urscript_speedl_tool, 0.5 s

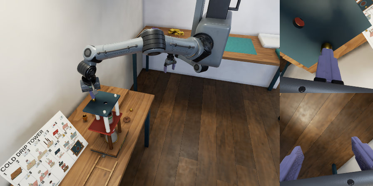R 288 972 1599, 0 100 -1, -85 0 -53, 94. L -271 651 798, -7 97 23, -95 0 -30, 0. Base. Camera 1763, -1 62 78, 100 1 0

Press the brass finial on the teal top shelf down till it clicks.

speedl(in_tool([0.000, 0.000, 0.000, 0.00, 0.00, 0.00]), a=5) # right
rq_move(0) # right
speedl(in_tool([0.005, 0.000, 0.021, 0.00, 0.00, 0.00]), a=5) # left
rq_move(255) # left
set_base([0.000, 0.000, 0.000])
